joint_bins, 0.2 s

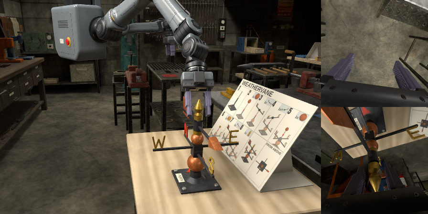R joints -11 124 -91 77 -10 21 -145, -61 -915 235, -34 -42 -84, 78 -63 0, 46. L joints 85 -19 11 14 -57 -101 -131, 662 -28 295, 3 -7 -100, -42 -91 5, 94. Torso joints 483. Base. Camera -629 -1384 480, 63 71 -30, 75 -66 1

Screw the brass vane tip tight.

146 122 112 108 145 161 124 126 128 128 128 128 128 128 128 255 128 128 128 128
